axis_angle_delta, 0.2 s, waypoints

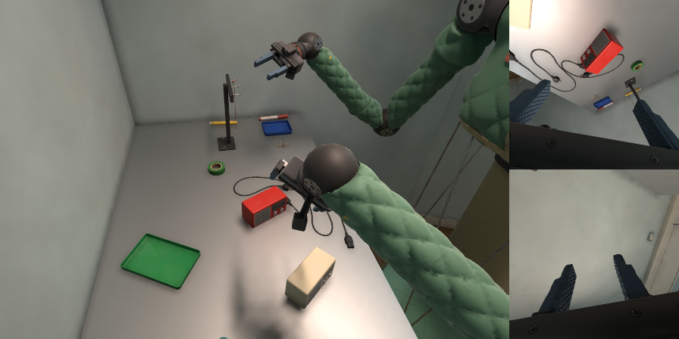R 667 -402 364, 87 47 -13, -48 77 -42, 51. L 708 37 258, -1 -63 -78, 69 -57 44, 110. Camera 921 523 743, -18 -75 -63, -97 23 0

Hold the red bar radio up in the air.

right position: 0.7 2.3 -2.2; rotation: -0.92 -0.36 0.17 8.7
left position: 1.2 -3.5 -2.9; rotation: 0.87 -0.15 -0.47 9.7
